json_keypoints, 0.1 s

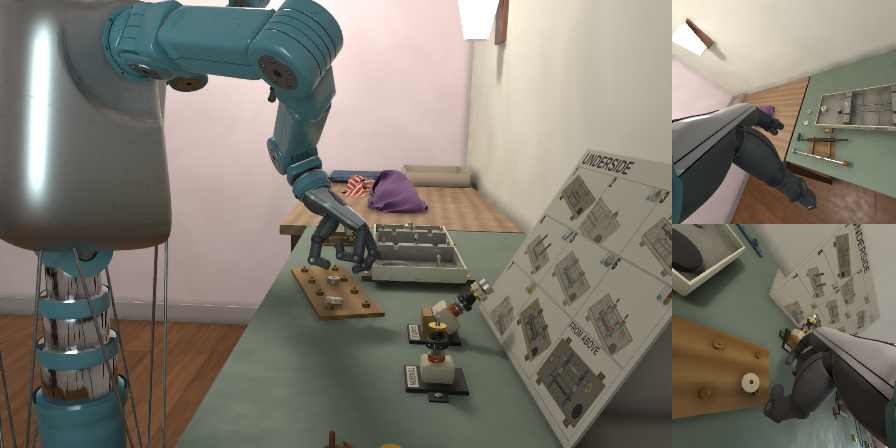R 248 -466 65, -24 -11 -96, 40 -92 0, 23, tips 17 20 106, 17 73 108, 7 43 74. L 464 -91 347, 0 0 -100, -100 0 0, 96, tips 15 12 123, 21 -106 124, 4 -106 125. Base. Camera -416 -1132 332, 69 70 -19, 72 -70 2
{"right": {"points": [276.8, -453.1, 181.0, 239.1, -446.5, 65.3, 256.3, -485.7, 65.4], "thumb": [16.6, 20.4, 106.3], "index": [16.8, 73.2, 107.8], "middle": [6.6, 43.3, 73.8]}, "left": {"points": [464.1, -91.1, 467.3, 406.1, -91.2, 347.3, 522.1, -91.0, 347.3], "thumb": [15.2, 12.0, 123.1], "index": [21.2, -105.7, 124.2], "middle": [4.1, -106.2, 125.3]}, "base": [0.0, 0.0, 0.000]}

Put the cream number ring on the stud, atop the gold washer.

{"right": {"points": [282.7, -439.2, 155.9, 244.7, -431.4, 40.4, 260.6, -470.9, 40.3], "thumb": [16.7, 20.6, 106.3], "middle": [6.6, 43.3, 73.3]}, "left": {"points": [464.0, -91.1, 467.3, 405.9, -91.2, 347.4, 521.9, -91.1, 347.3]}, "base": [-0.1, 0.2, 0.000]}
